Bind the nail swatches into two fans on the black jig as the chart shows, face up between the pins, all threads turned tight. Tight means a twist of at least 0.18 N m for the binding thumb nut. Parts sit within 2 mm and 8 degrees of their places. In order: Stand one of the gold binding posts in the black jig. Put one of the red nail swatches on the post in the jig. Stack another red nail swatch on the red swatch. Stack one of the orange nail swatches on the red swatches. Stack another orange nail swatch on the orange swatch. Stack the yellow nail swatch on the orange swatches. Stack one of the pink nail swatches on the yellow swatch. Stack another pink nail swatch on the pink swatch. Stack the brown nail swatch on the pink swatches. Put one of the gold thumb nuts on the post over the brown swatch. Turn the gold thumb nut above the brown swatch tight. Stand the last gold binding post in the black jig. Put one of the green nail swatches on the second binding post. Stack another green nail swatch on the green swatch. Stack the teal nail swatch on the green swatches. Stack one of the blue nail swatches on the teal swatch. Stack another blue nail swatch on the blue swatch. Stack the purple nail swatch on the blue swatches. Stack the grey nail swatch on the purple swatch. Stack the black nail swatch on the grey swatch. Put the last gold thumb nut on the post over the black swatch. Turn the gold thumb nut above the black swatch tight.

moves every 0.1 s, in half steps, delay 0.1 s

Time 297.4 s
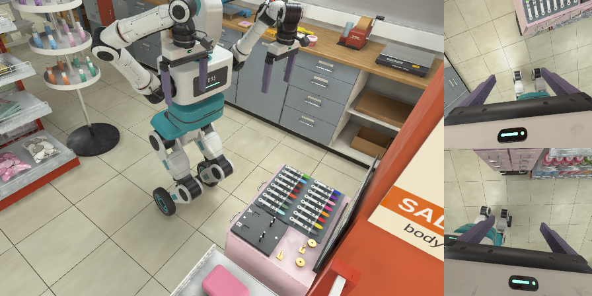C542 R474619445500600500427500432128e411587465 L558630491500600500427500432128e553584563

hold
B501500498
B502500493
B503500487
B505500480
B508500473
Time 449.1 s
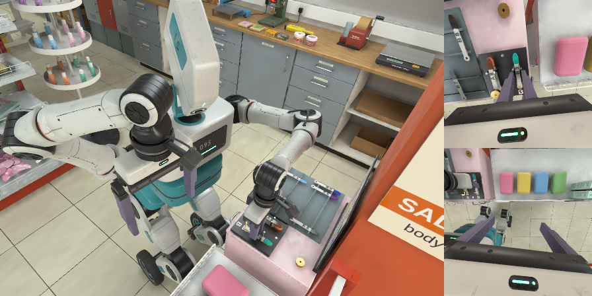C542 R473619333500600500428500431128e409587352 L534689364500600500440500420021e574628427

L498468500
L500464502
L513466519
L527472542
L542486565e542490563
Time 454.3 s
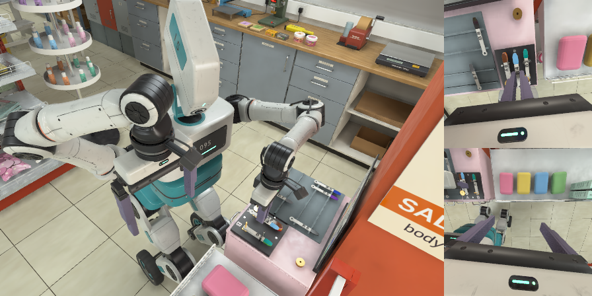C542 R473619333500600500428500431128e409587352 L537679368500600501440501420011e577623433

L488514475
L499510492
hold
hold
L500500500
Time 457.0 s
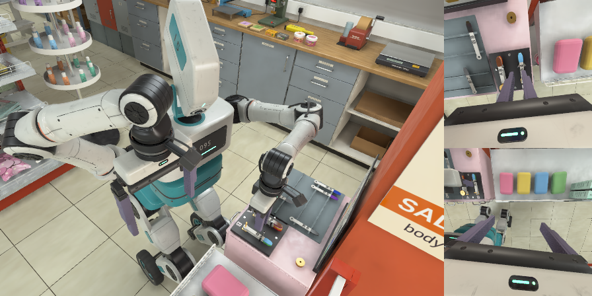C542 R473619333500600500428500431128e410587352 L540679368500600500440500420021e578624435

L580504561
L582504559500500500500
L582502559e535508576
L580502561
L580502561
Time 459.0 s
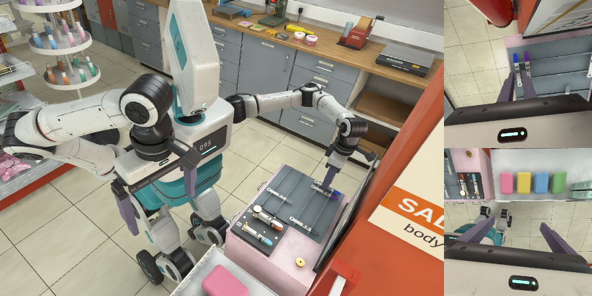C542 R473619333500600500428500431128e410587352 L605688416500600500440500420021e594637488

L500518500
L500516500
L500508500
hold
hold
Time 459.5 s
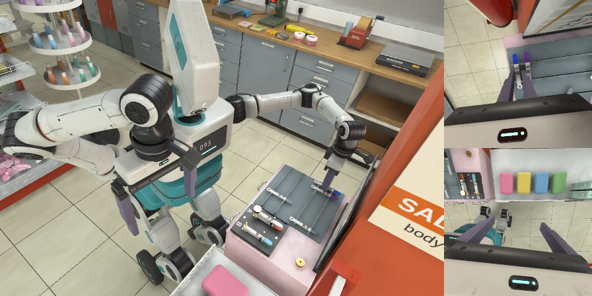C542 R473619333500600500428500431128e409587352 L605691416500600500440500420021e594638489

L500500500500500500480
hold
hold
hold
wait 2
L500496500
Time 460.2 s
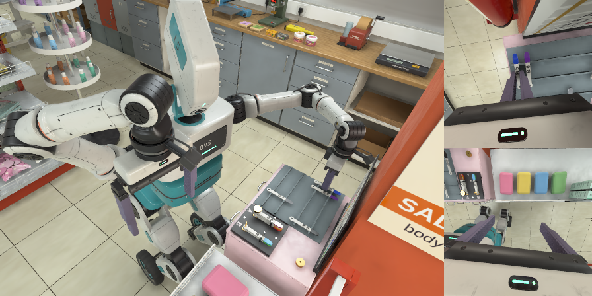C542 R473619333500600500428500431128e409587352 L605691416500600500440500420011e594638489

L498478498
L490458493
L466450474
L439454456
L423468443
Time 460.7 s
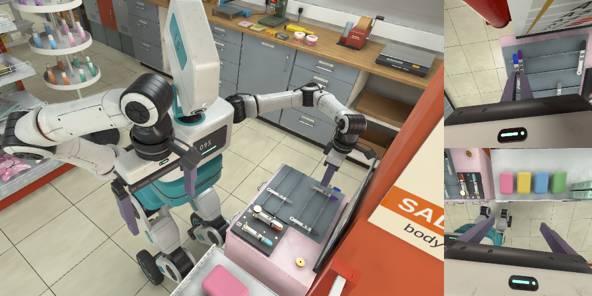C542 R473619333500600500428500431128e410587352 L600682412500600500440500420011e594635486

L416482439
L414492436e494478435
L414496436e490478433
L414498436e486482429
L414500434e483486425
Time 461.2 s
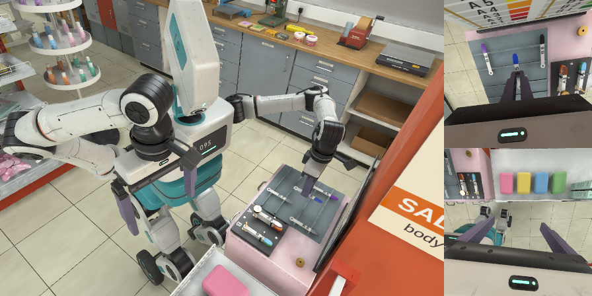C542 R473619333500600500428500431128e410587352 L576678395501600500440501420011e592629468

L414500436e477484424
L412500436e471484424
L414500436e465486422
L414500436e459488421
L416500437e455490425
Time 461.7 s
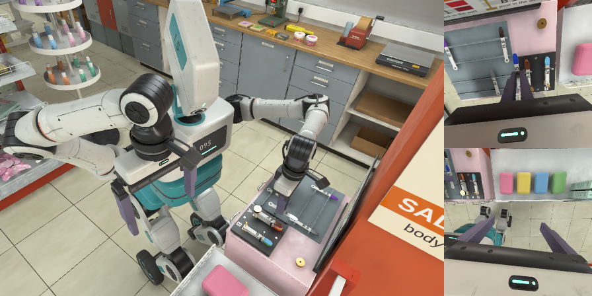C542 R473619333500600500428500431128e410587352 L552678377500600501440501420011e585624446

L420500441e450492429
L435506452e459496445
L454514467
L479516483
L494512496
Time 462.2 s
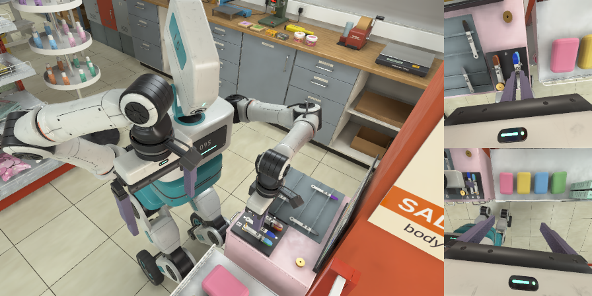C542 R473619333500600500428500431128e409587352 L534680364500600500440500420011e573623428

L500506500
hold
hold
L502504500
L502512500
L500516500
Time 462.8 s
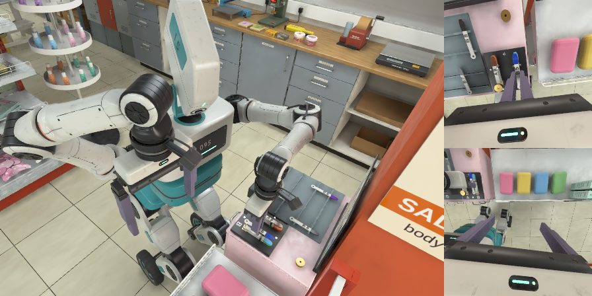C542 R473619333500600500428500431128e409587352 L534682364500600500440500420011e573624428

L500518500
L500520500
L500520500
L500514500
L500508500500500500510
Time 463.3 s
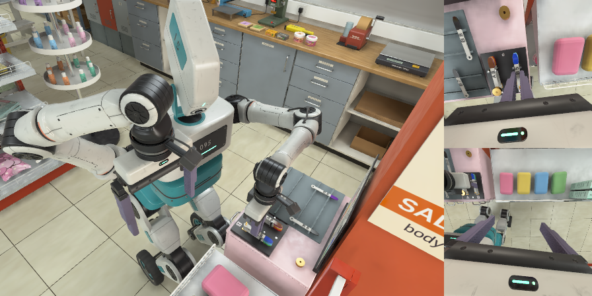C542 R473619333500600500428500431128e409587352 L534687364500600500440500420011e574626427

hold
hold
hold
hold
hold
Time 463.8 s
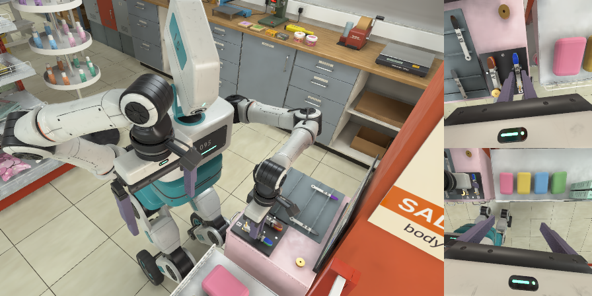C542 R473619333500600500428500431128e409587352 L534688364500600500440500420021e574627427

hold
L500492500
L500482500
L500474500
L504470502
L521470513
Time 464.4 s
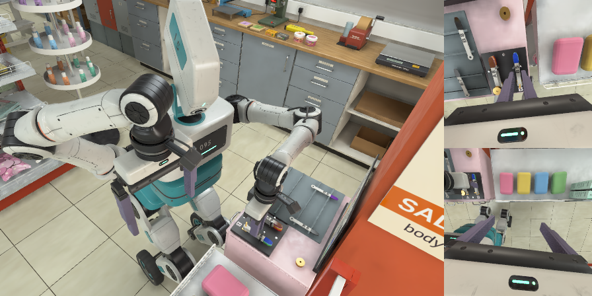C542 R473619333500600500428500431128e409587352 L534685364500600500440500420021e573625427

L544474529
L565486546
L581498557
L586504560
L586504562e539508577
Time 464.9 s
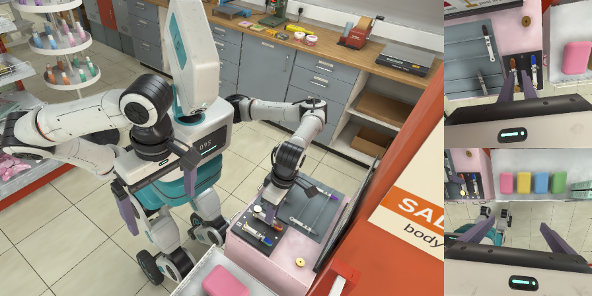C542 R473619333500600500428500431128e409587352 L548679373500600500440500420021e582625440

L586502562e533508578
L586502562e529514576
L586504562e523516574
L586502560e518514571
L588502560e514514569
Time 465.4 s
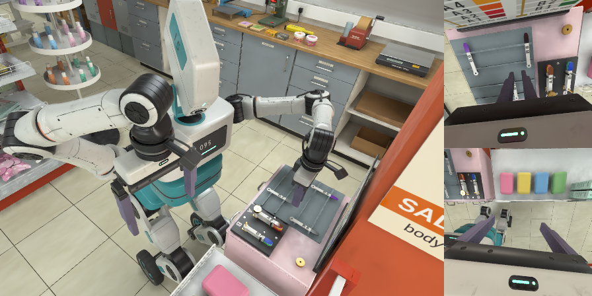C542 R473619333500600500428500431128e409587352 L572680390500600499440499420021e591629462

L586504560
L584508559
L581510555
L558522540
L533534524
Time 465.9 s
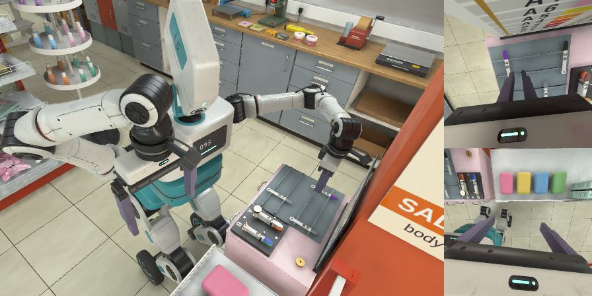C542 R473619333500600500428500431128e409587352 L596682407499600500440499420021e594634480

L515530511
L504518502
L500508498
hold
hold
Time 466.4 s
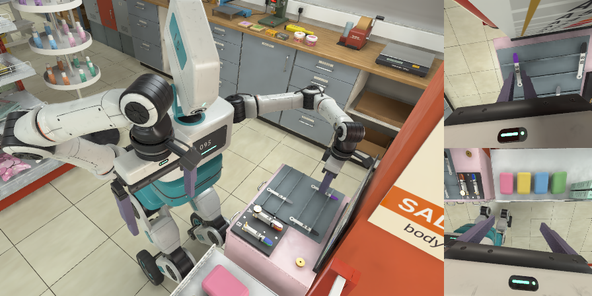C542 R473619333500600500428500431128e409587352 L601688410500600500440500420021e594637483

hold
L500508500
L500518500
L500516500
L498508500
hold
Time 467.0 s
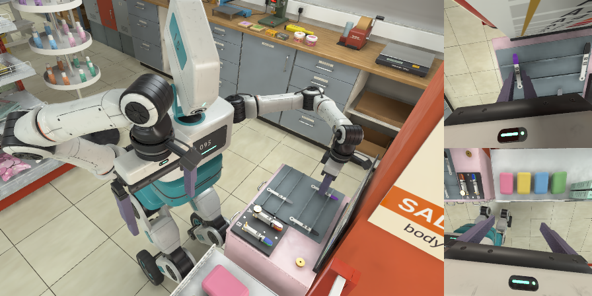C542 R473619333500600500428500431128e409587352 L601691410500600500440500420021e594638483

hold
L502500500500500500480
hold
L500500500
hold
hold
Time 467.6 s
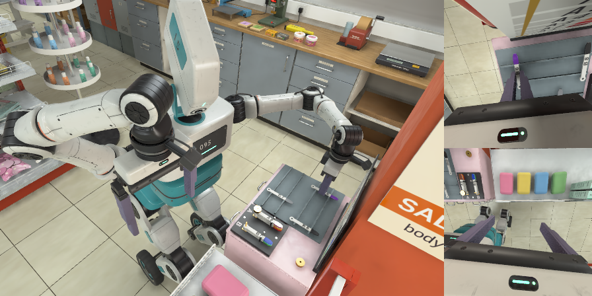C542 R473619333500600500428500431128e409587352 L601691410500600500440500420011e594638483

hold
L500496500
L498480500
L492462496
L469452478e496470476
L446454463
L431466452
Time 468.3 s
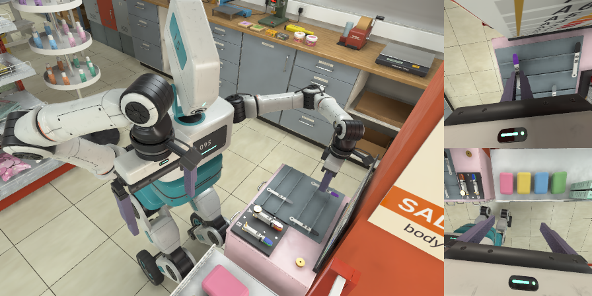C542 R473619333500600500428500431128e410587352 L596683406500600500440500420011e594632478

L421480445
L417490443
L417496443
L417498443
L417498443e480482435
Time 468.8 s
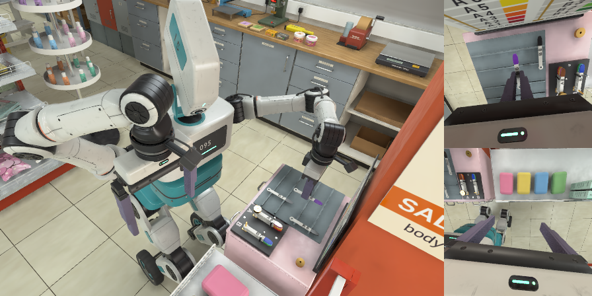C542 R473619333500600500428500431128e410587352 L574679391501600501440501420011e591628460

L417500443e474480432
L417500443e470484430
L419500443e466488430
L420500441e460490429
L419500443e456490433
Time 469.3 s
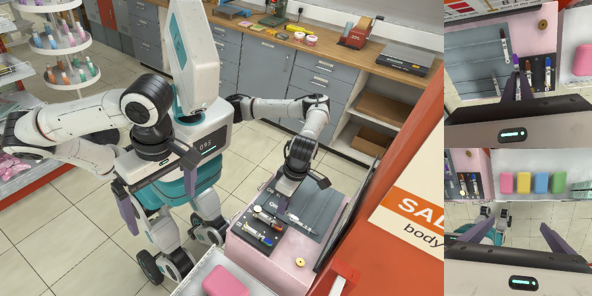C542 R473619333500600500428500431128e409587352 L553678377500600501440501420011e584624444

L423500447
L441506458
L460514471
L481516487
L494512496
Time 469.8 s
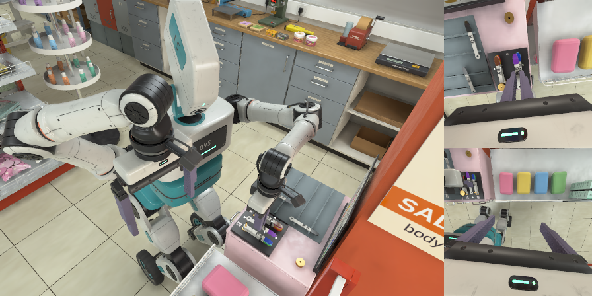C542 R473619333500600500428500431128e409587352 L535680364500600500440501420011e573623428

hold
hold
hold
L502506500
L502514500
L500522500
